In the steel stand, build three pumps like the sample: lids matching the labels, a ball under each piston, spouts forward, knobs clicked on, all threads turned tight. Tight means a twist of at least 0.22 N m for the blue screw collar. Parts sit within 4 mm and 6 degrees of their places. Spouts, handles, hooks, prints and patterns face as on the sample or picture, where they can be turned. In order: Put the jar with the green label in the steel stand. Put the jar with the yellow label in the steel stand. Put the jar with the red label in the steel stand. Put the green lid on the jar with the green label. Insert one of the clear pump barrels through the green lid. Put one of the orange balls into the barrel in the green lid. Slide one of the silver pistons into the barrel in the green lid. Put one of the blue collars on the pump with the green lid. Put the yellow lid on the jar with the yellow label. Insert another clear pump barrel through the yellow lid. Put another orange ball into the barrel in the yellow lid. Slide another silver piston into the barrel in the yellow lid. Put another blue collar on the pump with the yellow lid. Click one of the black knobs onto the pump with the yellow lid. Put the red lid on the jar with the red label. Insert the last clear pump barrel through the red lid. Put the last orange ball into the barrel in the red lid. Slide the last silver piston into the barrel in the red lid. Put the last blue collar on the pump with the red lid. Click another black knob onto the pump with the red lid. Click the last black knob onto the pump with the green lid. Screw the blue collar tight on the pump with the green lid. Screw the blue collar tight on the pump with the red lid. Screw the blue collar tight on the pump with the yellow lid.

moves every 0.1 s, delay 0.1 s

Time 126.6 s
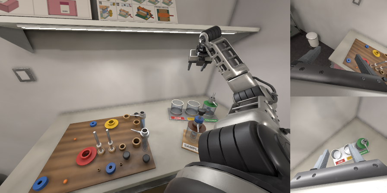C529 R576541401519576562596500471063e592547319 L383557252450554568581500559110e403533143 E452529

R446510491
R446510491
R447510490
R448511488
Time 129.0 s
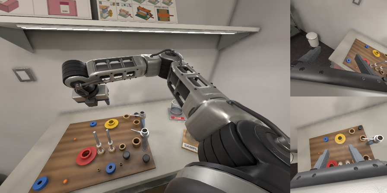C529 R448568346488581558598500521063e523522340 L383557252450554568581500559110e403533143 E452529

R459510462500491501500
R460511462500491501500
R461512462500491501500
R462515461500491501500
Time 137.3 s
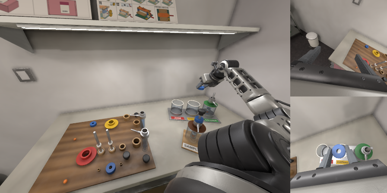C529 R600572404493577564599501510040e601558303 L383557252450554568581500559110e403533143 E452529

R552503505500507499500
R546507504501506499500
R531511503501505499500
R516513501
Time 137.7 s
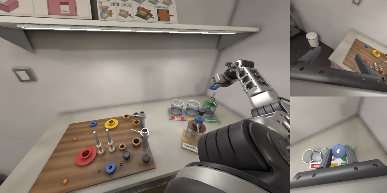C529 R622573406499577564600501500040e600555306 L383557252450554568581500559110e403533143 E452529

R505509501
R501503500500501500500
hold
R499500500
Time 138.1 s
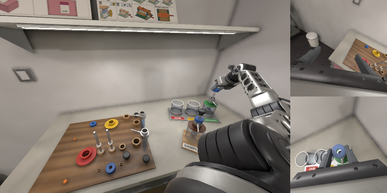C529 R627577406502577564600500497040e600555306 L383557252450554568581500559110e403533143 E452529

R500501500
R500505500
R500510500
R499510500
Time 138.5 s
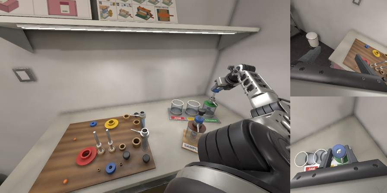C529 R627578406502577564600500497040e600555306 L383557252450554568581500559110e403533143 E452529

R499508500
R500504500
hold
R500500500
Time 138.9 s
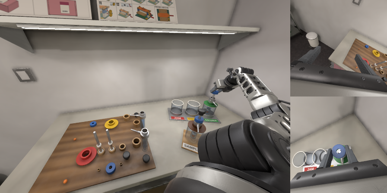C529 R627581406502577564600500497040e601557305 L383557252450554568581500559110e403533143 E452529

hold
R500502500e498505501
R500509500
R500517500
R500521500
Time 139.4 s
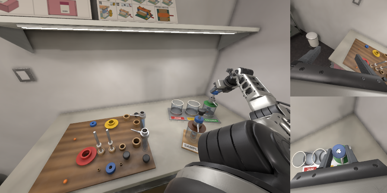C529 R626583406502577564600500497040e600558305 L383557252450554568581500559110e403533143 E452529

R500520500
R501515500
R500510500
R500505500
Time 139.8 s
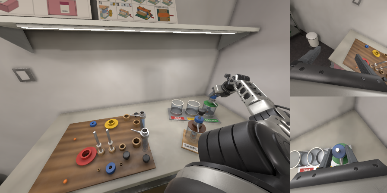C529 R627591406502577564600500497040e600560304 L383557252450554568581500559110e403533143 E452529

R500502500
hold
hold
R500501500500500500519
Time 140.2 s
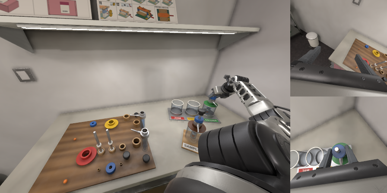C528 R627592406502577564600500497040e600561304 L383557252450554568581500559110e403533143 E452529

hold
hold
hold
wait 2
R500487500
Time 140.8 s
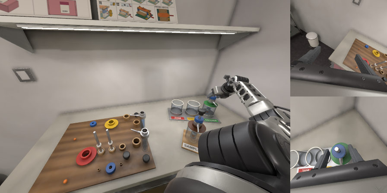C529 R627593406502577564600500497059e600561304 L383557252450554568581500559110e403533143 E452529

R500473500
R498463501e499489507
R493461502499500500507
R479468507498500500500
